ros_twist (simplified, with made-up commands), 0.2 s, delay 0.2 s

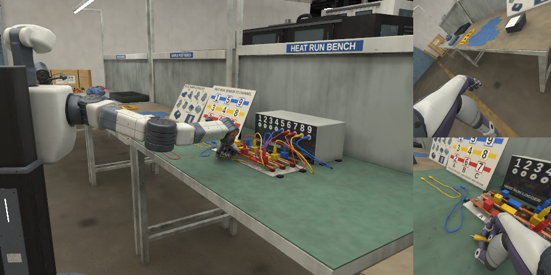R 229 -712 824, 28 38 -88, 81 -59 0, 1, tips 18 34 106, 18 57 108, 7 43 67, -10 40 59, -21 40 54. L 582 127 1003, 0 0 -100, -100 0 0, 96, tips 15 12 123, 21 -106 124, 4 -106 125, -13 -107 122, -28 -104 102. Base. Camera -1149 -610 1252, 97 -3 -23, -3 -100 0

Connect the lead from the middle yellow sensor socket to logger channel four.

right_twist: {linear: {x: 0.015, y: -0.053, z: 0.204}, angular: {x: -0.41, y: 0.00, z: -1.12}}
right_gripper: {position: 0.000}
right_thumb: {thumb_x: 0.000, thumb_y: 0.000, thumb_z: 0.000}
right_index: {index_x: 0.000, index_y: 0.000, index_z: 0.000}
right_middle: {middle_x: 0.000, middle_y: 0.000, middle_z: 0.000}
right_ring: {ring_x: 0.000, ring_y: 0.000, ring_z: 0.000}
right_little: {little_x: 0.000, little_y: 0.000, little_z: 0.000}
left_twist: {linear: {x: 0.000, y: 0.000, z: 0.000}, angular: {x: 0.00, y: 0.00, z: 0.00}}
left_gripper: {position: 0.096}
left_thumb: {thumb_x: 0.000, thumb_y: 0.000, thumb_z: 0.000}
left_index: {index_x: 0.000, index_y: 0.000, index_z: 0.000}
left_middle: {middle_x: 0.000, middle_y: 0.000, middle_z: 0.000}
left_ring: {ring_x: 0.000, ring_y: 0.000, ring_z: 0.000}
left_little: {little_x: 0.000, little_y: 0.000, little_z: 0.000}
cmd_vel: {linear: {x: 0.000, y: 0.000}, angular: {z: 0.00}}
